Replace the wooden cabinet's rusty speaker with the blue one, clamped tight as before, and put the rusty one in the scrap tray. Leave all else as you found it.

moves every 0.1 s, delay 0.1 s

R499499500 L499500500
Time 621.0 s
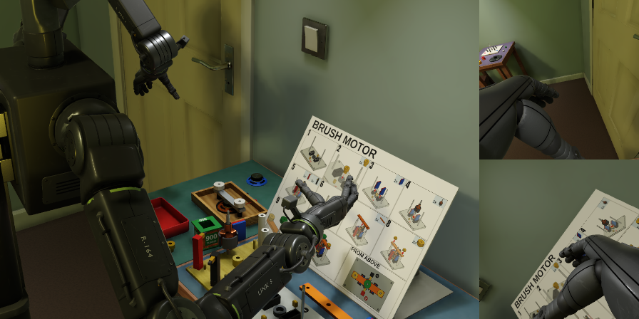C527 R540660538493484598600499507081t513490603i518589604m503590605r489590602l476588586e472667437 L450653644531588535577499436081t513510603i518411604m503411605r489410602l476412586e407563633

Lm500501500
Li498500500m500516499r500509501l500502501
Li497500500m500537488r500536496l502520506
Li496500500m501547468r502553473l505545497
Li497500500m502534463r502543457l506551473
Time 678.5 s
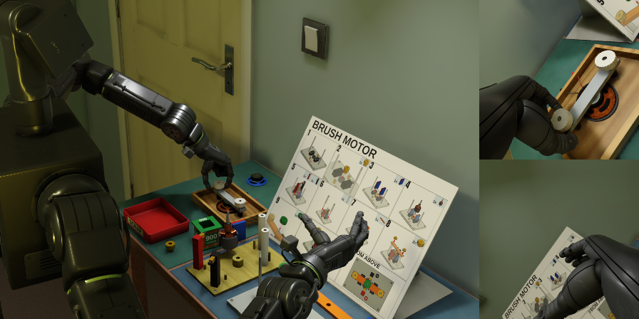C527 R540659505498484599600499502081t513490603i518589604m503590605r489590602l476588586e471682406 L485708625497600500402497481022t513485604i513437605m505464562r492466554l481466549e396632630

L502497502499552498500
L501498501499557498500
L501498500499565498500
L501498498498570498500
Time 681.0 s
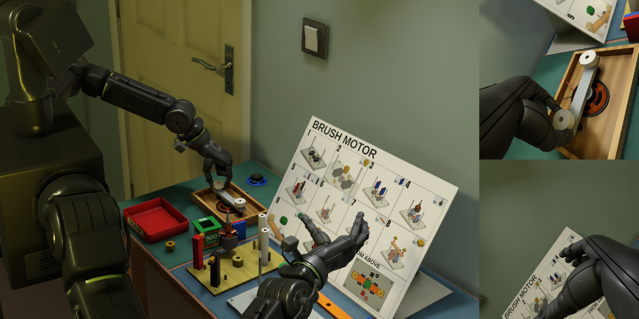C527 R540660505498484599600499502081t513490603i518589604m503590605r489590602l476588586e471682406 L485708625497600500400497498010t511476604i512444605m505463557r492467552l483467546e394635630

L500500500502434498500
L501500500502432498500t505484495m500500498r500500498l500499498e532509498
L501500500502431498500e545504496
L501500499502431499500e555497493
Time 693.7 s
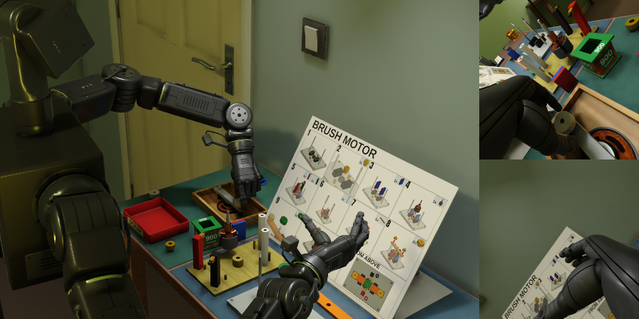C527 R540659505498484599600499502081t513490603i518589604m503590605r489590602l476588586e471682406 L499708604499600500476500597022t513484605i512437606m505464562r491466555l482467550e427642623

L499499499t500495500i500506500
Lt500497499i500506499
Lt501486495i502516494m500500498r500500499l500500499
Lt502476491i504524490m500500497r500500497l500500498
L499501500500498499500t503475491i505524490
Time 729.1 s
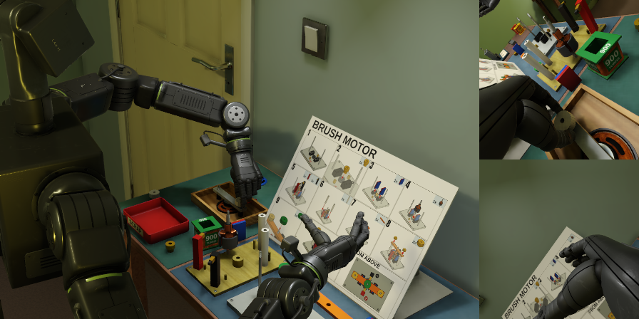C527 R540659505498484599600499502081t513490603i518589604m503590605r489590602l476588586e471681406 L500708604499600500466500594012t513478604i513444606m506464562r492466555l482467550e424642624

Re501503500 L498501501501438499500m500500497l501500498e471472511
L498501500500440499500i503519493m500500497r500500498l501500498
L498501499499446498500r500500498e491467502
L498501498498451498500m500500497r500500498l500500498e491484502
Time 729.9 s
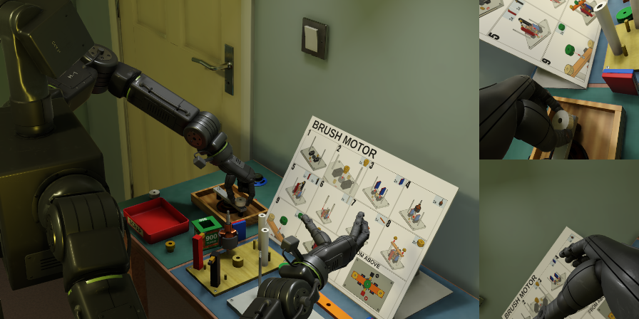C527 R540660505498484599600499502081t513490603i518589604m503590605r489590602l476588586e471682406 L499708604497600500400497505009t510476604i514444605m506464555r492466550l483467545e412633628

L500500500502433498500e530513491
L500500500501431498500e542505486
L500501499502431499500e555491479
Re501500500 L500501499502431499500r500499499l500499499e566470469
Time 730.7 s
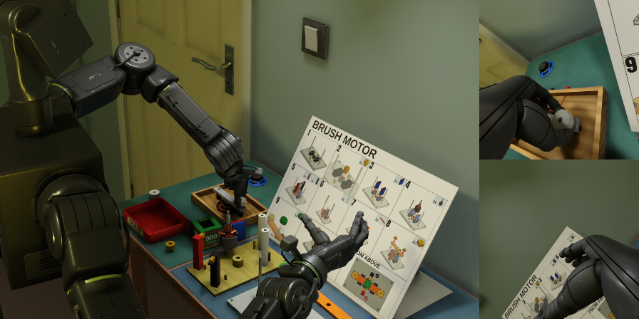C527 R540659505498484599600499502081t513490603i518589604m503590605r489590602l476588586e471682406 L499708604500600498484498401010t512476604i514444605m506463553r492465548l482466543e439626615

hold
hold
L500500501
hold
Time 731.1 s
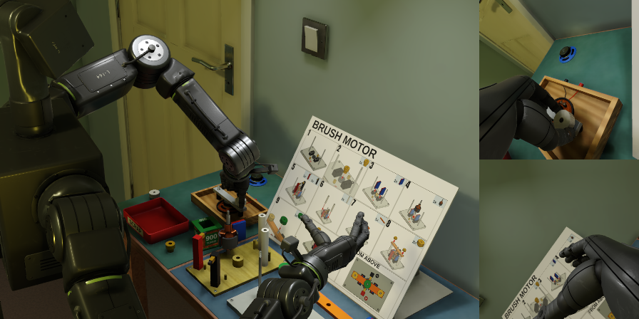C527 R540659505498484599600499502081t513490603i518589604m503590605r489590602l476588586e471682406 L499708604500600500511500401010t514477604i512445605m506463553r491465547l482465542e446622609

Lt502489497i502511497
L500499500t500498500i500502500e503495496
L500498500500501500500t500501500i500499500e503492495
L499498500500504500500t500501500i500499500e502489495
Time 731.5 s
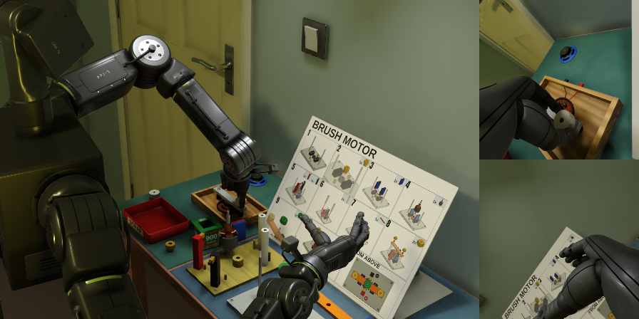C527 R540659505498484599600499502081t513490603i518589604m503590605r489590602l476588586e471682406 L499708604500600501511501401011t514477604i512444605m506463553r491465547l482465542e446621608

L499498500500511501500t500502500i500498500e499490498
L499499501500526501500t500502500i500498500
L499499501500543501500t500505500i500495500m500501503r500500501l500501502e478495518
L498500500499557500500m500500505r500501503e461507533
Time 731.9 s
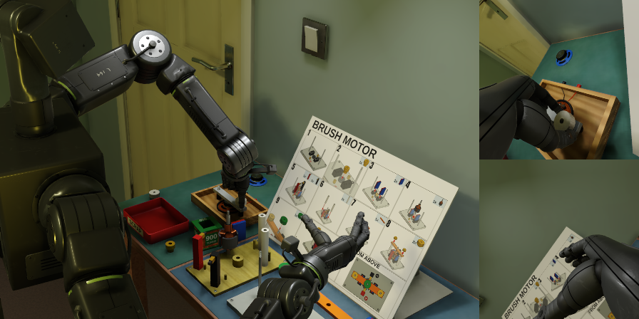C527 R540660505498484599600499502081t513490603i518589604m503590605r489590602l476588586e471682406 L500708604500600500500500400015t514480605i512442605m506463553r491465547l482465542e446618608

L498500499499566500500t499504500m500500505r500501506l501502505e443522545
L498500499499570500500m499500505l500501503e433535547
L499499500499572499500m499500504e430540541
L499498502500572498500m500500503r500500502l500500501e437532530
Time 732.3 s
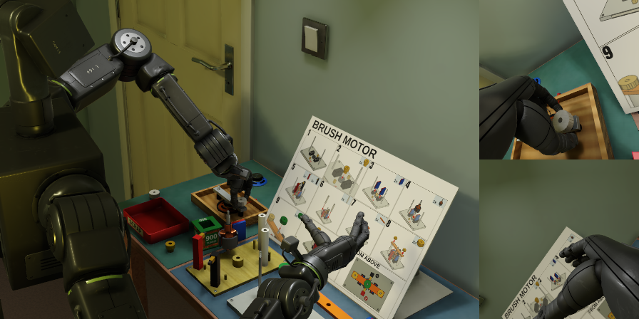C527 R540659505498484599600499502081t513490603i518589604m503590605r489590602l476588586e471682406 L500708604498600499438498421021t513484605i512437605m506463559r491466552l482467547e431622620

L498498503500571498500l501500501e451519519
L498498502500565498500m500500501r500500502l501500501e470510510
L499498502499559498500m500500501l500500501
L501498502499553497500l500500501e494507502
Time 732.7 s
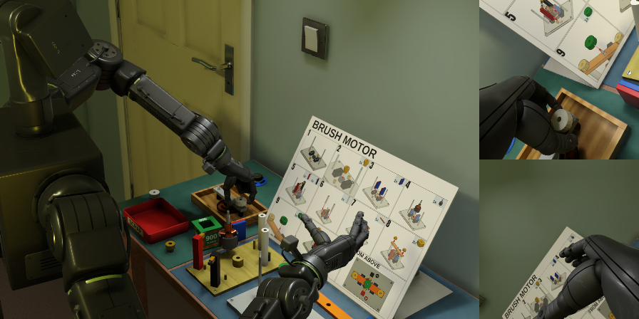C527 R540659505498484599600499502081t513490603i518589604m503590605r489590602l476588586e471682406 L499708604497600500401497488022t513485605i512437605m505463562r491466554l482467548e415630627

L503497502499550497500l500500501
L503498502499553498500
L501498500499560499500l501500501
L500498498498566499500
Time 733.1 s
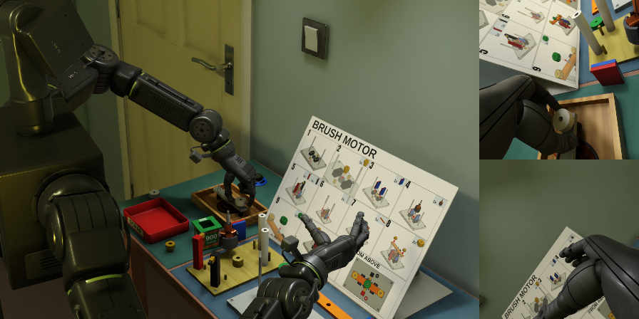C527 R540659505498484599600499502081t513490603i518589604m503590605r489590602l476588586e471682406 L499708605498600501407497537022t513485605i512437605m505463562r491466555l482467549e413633628

L500497497497570498500e539524485
L500497497497558498500
L500497497498538498500
hold
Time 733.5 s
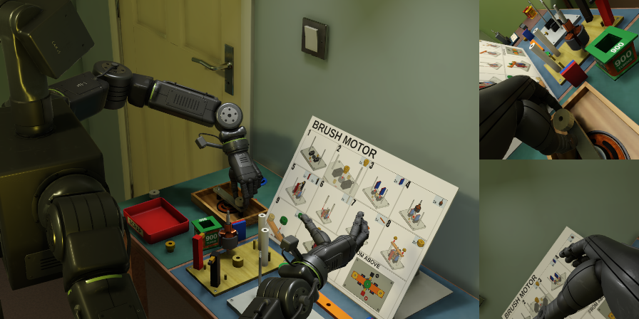C527 R540659505498484599600499502081t513490603i518589604m503590605r489590602l476588586e471682406 L500708605499600501461499592022t513485605i512437605m505463562r491466555l482467550e423642624

hold
hold
hold
Lt500496500i501504500
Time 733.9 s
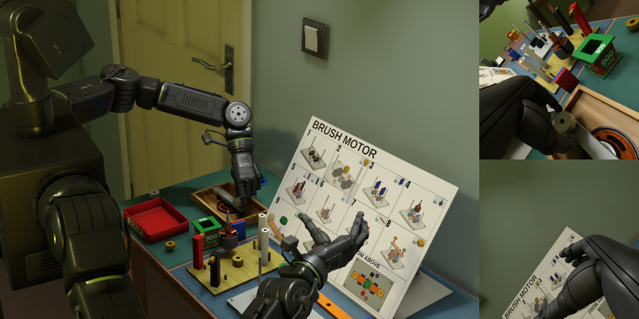C527 R540659505498484599600499502081t513490603i518589604m503590605r489590602l476588586e471682406 L500707604500600500476500597022t513485605i512437605m505463562r491466555l482467550e426643623

L499500500500499500500t500495500i501506500
Lt500495500i500506500e503496499
L499500500500498500500t500495500i500505500
L499499500500496500500t500496500i500504500
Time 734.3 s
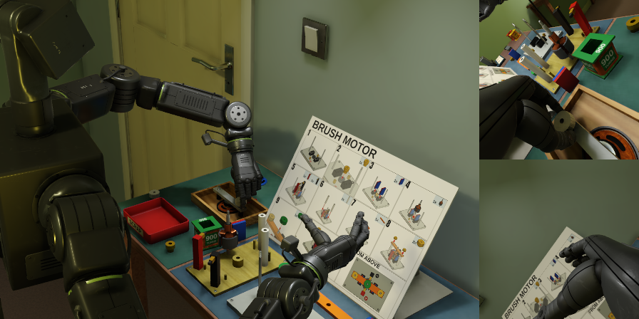C527 R540659505498484599600499502081t513490603i518589604m503590605r489590602l476588586e471682406 L500708604500600500475500597015t513480605i513442606m505463562r491466555l482467550e426642623

L499500500500490500500t500498499i500504499
L499500500500475500500t500491498i501511497m500500498r500500499l500500499
L499501500500459500500t501484495i502518494m500500497r500500497l500500498
L499501501500446500500t502482494i503519493e468484513
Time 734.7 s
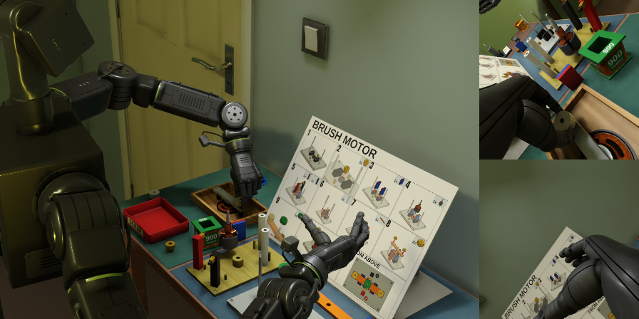C527 R540660505498484599600499502081t513490603i518589604m503590605r489590602l476588586e471681406 L500708604500600500460499592012t513478604i513444605m505463561r491466555l482467549e424641624

L498501501501439500500t502481494i503520493m500500497l501500498
L498501501500441499500r500500498l501500498
L498501500499446498500m500500497r500500498e491469502
L497501498499451498500r500500498l500500498e491485502
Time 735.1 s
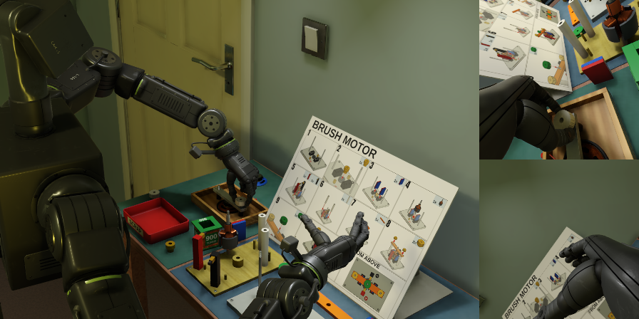C527 R540659505498484599600499502081t513490603i518589604m503590605r489590602l476588586e471682406 L500708605498600502413497550010t514477604i512445605m506463558r491466552l483467546e415634627

L497502498499451499500e490509503
L498501499499448499500m500500498r500500498l500500498
L499501500500441498500
L500501501501436498500
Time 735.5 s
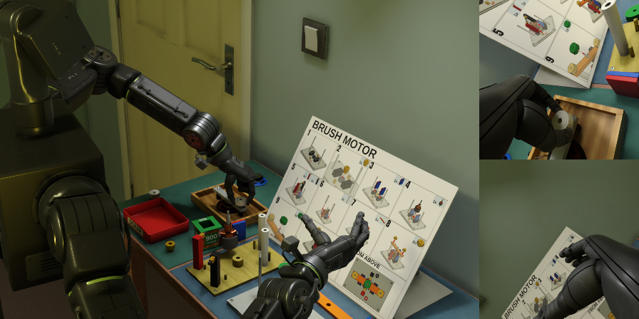C527 R540659505498484599600499502081t513490603i518589604m503590605r489590602l476588586e471682406 L499708604498600500400498498010t511476604i512444605m506463555r492466550l482467544e412633628

L500501501502433498500t504483495m500499498r500499498l500499499e530515491
L500501500502431498500e542507486
L499501500501431499500e555490479
Re500499500 L499501499501431500500e565470469
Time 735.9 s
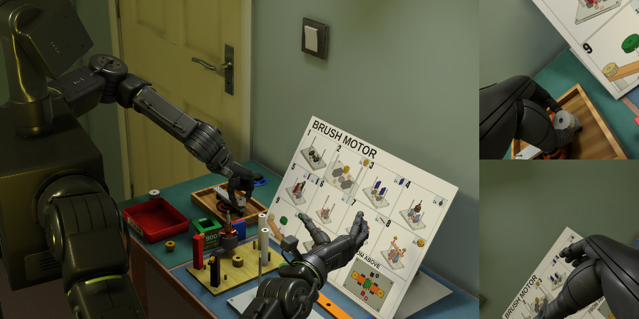C527 R540659505498484599600499502081t513490603i518589604m503590605r489590602l476588586e471682406 L499708604499600499427499432011t513477604i512445605m506462553r492465548l482466543e419638626

L499501499502432500500e573453456
L499500500503433501500e570451448
L499499501503448501500e552464456
L499499501502468500500
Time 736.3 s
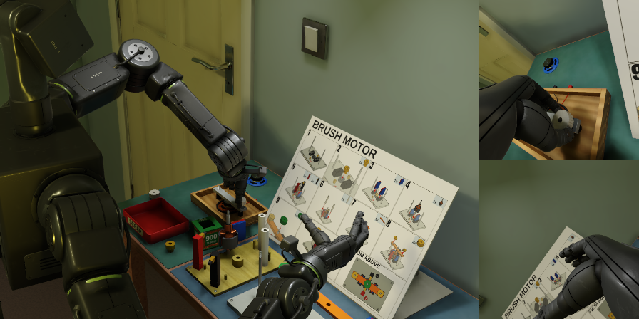C527 R540659505498484599600499502081t513490603i518589604m503590605r489590602l476588586e471682406 L499708604500600499492499400010t512476604i512444605m506462553r492465547l482466543e439626615

L499500500501485500500
hold
hold
hold
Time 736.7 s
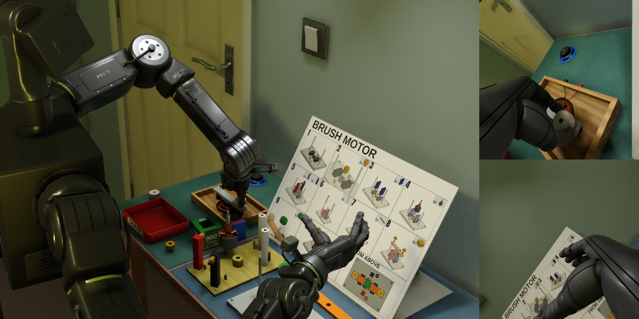C527 R540659505498484599600499502081t513490603i518589604m503590605r489590602l476588586e471682406 L499708604500600500511500401011t513476604i512444605m506462553r492465547l482466543e446621609

L499499500t501490498i502512497r500499500e502497497
L499498501500501500500t500498500i500502500r500499500e503493495
L499498500500503500500t500501500i500499500r500501500e503492495
L499498500500508500500t500501500i500499500r500501500e501489496
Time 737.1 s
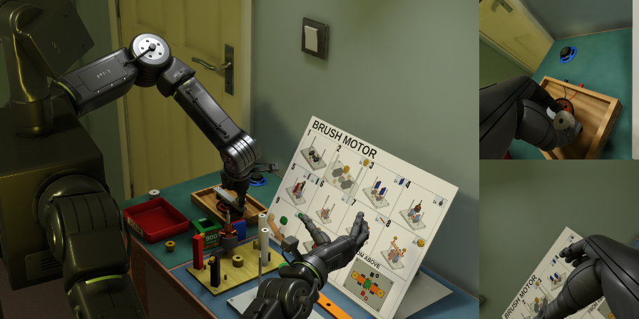C527 R540659505498484599600499502081t513490603i518589604m503590605r489590602l476588586e471682406 L499708604500600500511500401012t512478605i512443606m506462553r492465548l482466543e446620608

L499499500500522500500t500501500i500498500
L499499501500538500500t500502500i500498500
L498500500500554501500t500506500i500495500m500501503r500500502l500500501e466503529
L498500499500564501500m500501506r500500503l500501503e449519542
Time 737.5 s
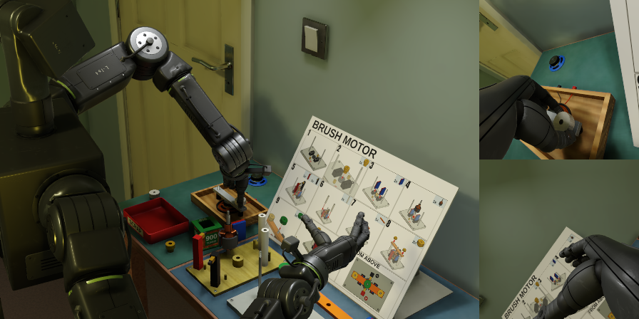C527 R540659505498484599600499502081t513490603i518589604m503590605r489590602l476588586e471682406 L500707604500600500485500401016t512480605i512441606m506462553r492466548l482466543e445617609

L498500500499569500500m500501506e435533548
L499499501499572499500m500500505r500501505l500501504e429539544
L499498502500573498500m500500504e433535534
L498498502500572498500r500500504l501500503e445527523
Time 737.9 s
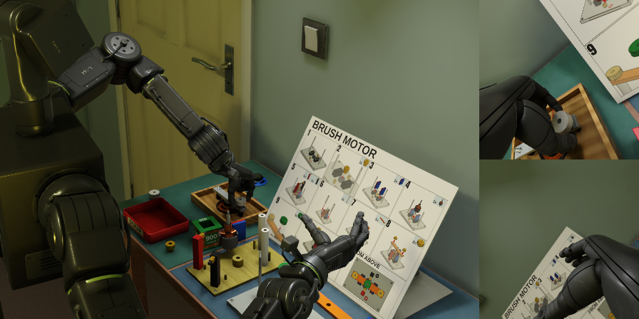C527 R540659505498484599600499502081t513490603i518589604m503590605r489590602l476588586e471682406 L500708604498600499421497439022t512484604i512437606m506464560r492466553l482467547e427624622

L498499502500567498500r500500502e463516513
L499499502499561498500
L501498503499555497500l500500501e492501502
L502497503499550497500e498512501
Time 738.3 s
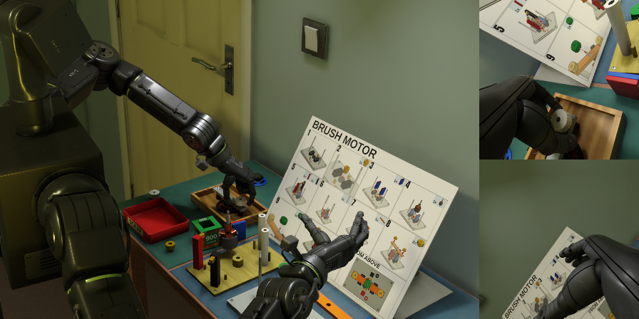C527 R540659505498484599600499502081t513490603i518589604m503590605r489590602l476588586e471682406 L499708604497600500400497500022t512485604i512437606m506464562r492466555l482467549e414630628

L503497503499550498500
L501498501499558499500
L500498499498566499500
L500498497497571498500
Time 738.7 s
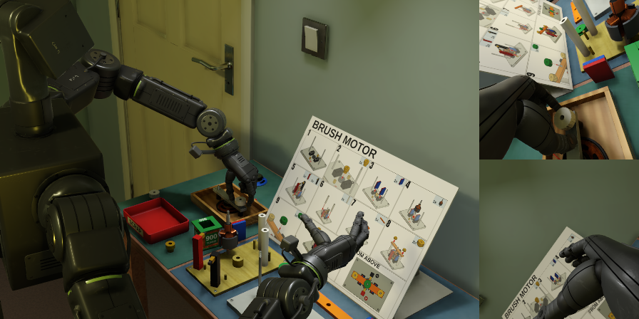C527 R540659505498484599600499502081t513490603i518589604m503590605r489590602l476588586e471682406 L499708605497600502421496561022t512485604i512437606m506464562r492467555l482467550e414635628

L500498497497565498500e544516482
L500498497497545498500
hold
hold
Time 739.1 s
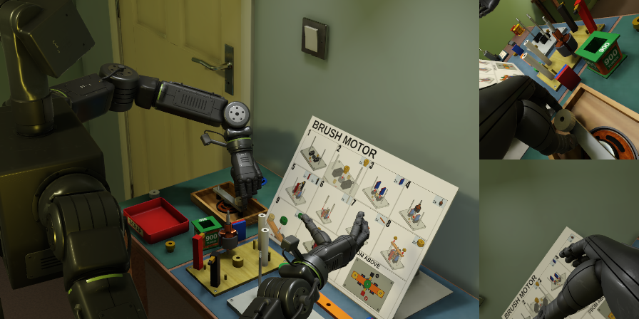C527 R540659505498484599600499502081t513490603i518589604m503590605r489590602l476588586e471682406 L500708605499600500470500595022t512485604i512437606m506464562r492467555l482467550e425642623

hold
hold
L499499499501500500500t500498500i500504500
L498499499t500495500i500507500
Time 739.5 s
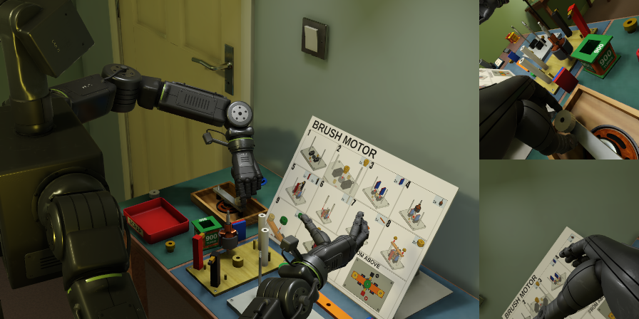C527 R540659505498484599600499502081t513490603i518589604m503590605r489590602l476588586e471682406 L500707605500600499478501598022t512485604i512437606m506464562r492467555l482467550e427642622

L498499499501499500500
L498500499500498500500t500495500i500506500
L499500500500495500500t500496500i500502500
L499500500500490500500t500496500
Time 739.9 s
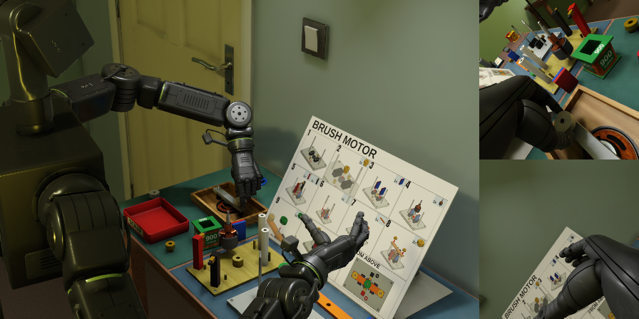C527 R540659505498484599600499502081t513490603i518589604m503590605r489590602l476588586e471682406 L499707604500600500477500597014t512479605i512443606m506464562r492467555l482467550e427642623

L499500500500476500500t501494498i502510497
L499501500500460500500t502487496i503517494m500500497r500500498l500500498e471491512
L498501500501446500500t502483495i503521493
L498501500501438499500t502482495i503520493r500500497l501500498e470473512
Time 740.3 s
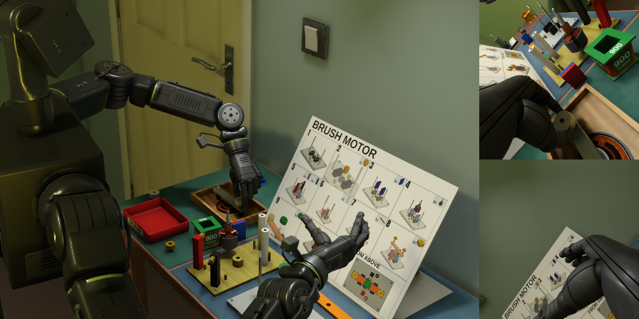C527 R540660505498484599600499502081t513490603i518589604m503590605r489590602l476588586e471682406 L500708604499600501457499590012t512478604i513444605m506463561r492467555l482467550e422641625

L498501500500440499500m500500497l501500498
L498501500499446498500r500500498e488470503
L497501499498451498500i503520493m500500497r500500498l500500498e491485502
L497501498499450499500e489510504
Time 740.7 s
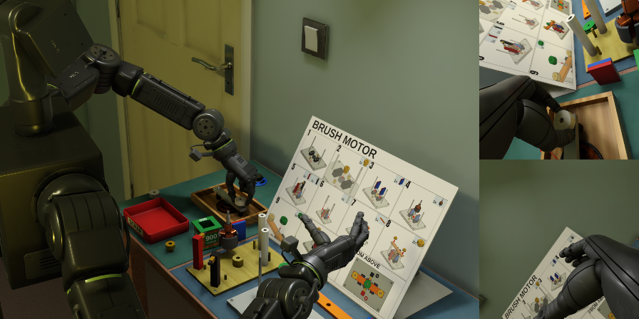C527 R540659505498484599600499502081t513490603i518589604m503590605r489590602l476588586e471682406 L500708605498600502408498539011t513477604i513445605m506463557r492467552l483467547e414632627

L498501498499447499500m500500497r500500498l500500498
L499501500500441498500
L500500501501436497500t505483495r500500498l500499498
L500500501502432498500m500499499r500499498e531511491
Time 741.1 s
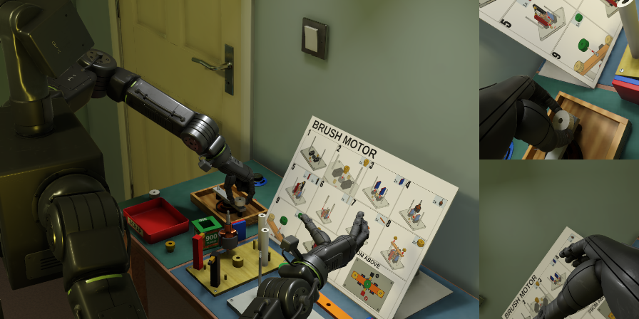C527 R540659505498484599600499502081t513490603i518589604m503590605r489590602l476588586e471682406 L499708604498600499402498482011t511477604i512444605m506463554r492467550l482467545e412635628

L500500500502431498500e543504486
L500501499502430499500e557489479
Re500501500 L500501499501431500500e567470469
L500501499502431500500t502482494m500500499r499499499l500499499e574453456
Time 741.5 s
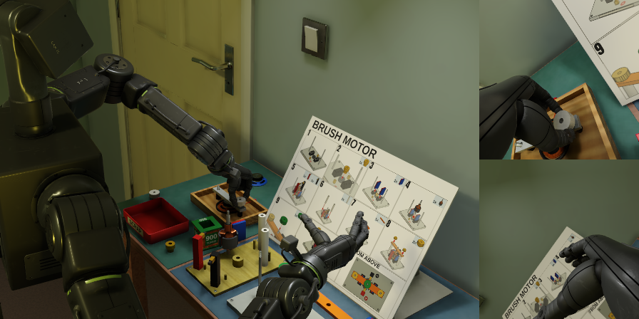C527 R540659505498484599600499502081t513490603i518589604m503590605r489590602l476588586e471682406 L499708604499600498441498419011t513477604i512445605m506462553r492466548l482466543e422637625

L500500500503432500500e570448448
L500499501503447500500e553463455
L500499501503467500500
hold
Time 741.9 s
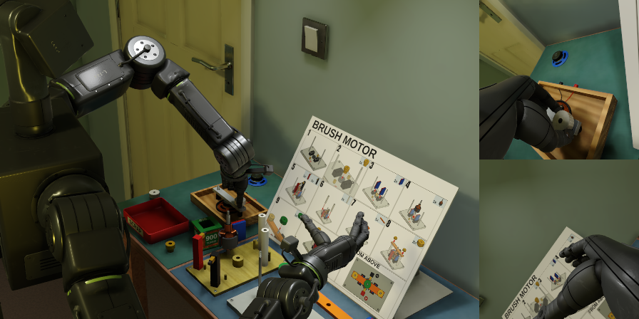C527 R540660505498484599600499502081t513490603i518589604m503590605r489590602l476588586e471682406 L499708604500600499504499400011t511477604i512444605m506462552r491465547l482465543e443623612

hold
hold
hold
L500499500e501496498
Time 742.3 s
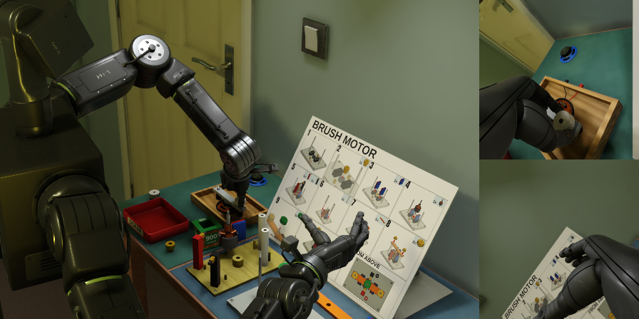C527 R540659505498484599600499502081t513490603i518589604m503590605r489590602l476588586e471682406 L499708604500600501512500401011t512477604i512445605m506462552r491465547l482465543e446621608

L499497500e502492496
L499495500e503491495
L499493500e502490495
Le502493496
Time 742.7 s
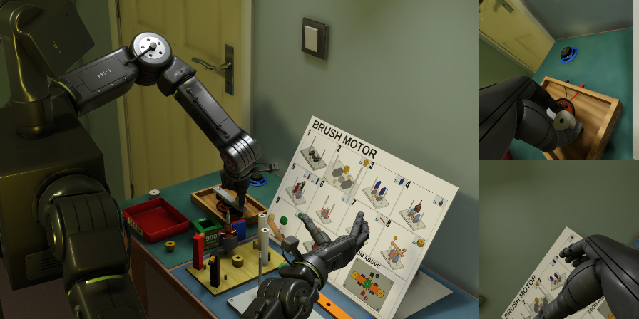C527 R540659505498484599600499502081t513490603i518589604m503590605r489590602l476588586e471682406 L499707604500600501512501401011t513477604i512445605m506462552r491465547l482465543e447620607

hold
hold
hold
L499493500e500494498
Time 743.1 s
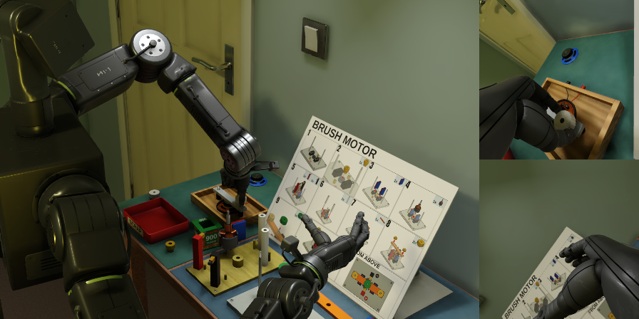C527 R540659505498484599600499502081t513490603i518589604m503590605r489590602l476588586e471682406 L499706604500600501512501401011t514478604i512445605m506462552r491465547l482465543e447618607

L498488501e499488497
L493485505500502500500e494482499
L486487511500504500500e487481505
L475491522499509500500
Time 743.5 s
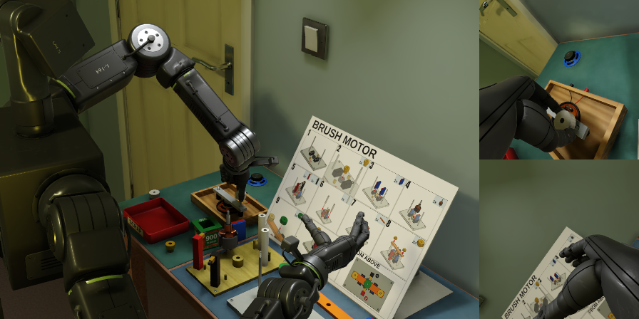C527 R540660505498484599600499502081t513490603i518589604m503590605r489590602l476588586e471682406 L498703605500600501511501401011t514478604i512445605m506462552r491465547l482465543e447614606

L466494531499513500500
L457497539500517501500
L453498542500520501500e436500539
L451499542500522500500e423512542
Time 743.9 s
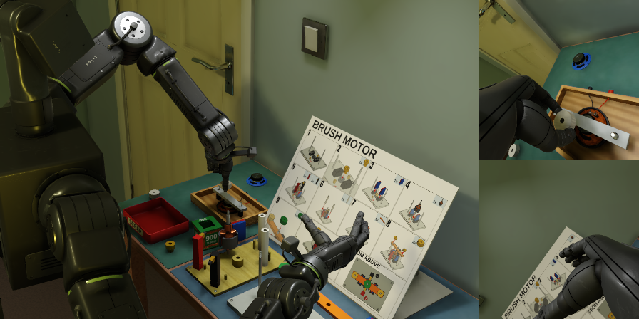C527 R540659505498484599600499502081t513490603i518589604m503590605r489590602l476588586e471682406 L488701615500600500496500400011t514478604i512445605m506462552r491465547l482465543e436609613

L451501541500523500500e413524540
L452508540500523500500e411534533
L456516537500522500500e415542524
L465526529500519500500e433544515
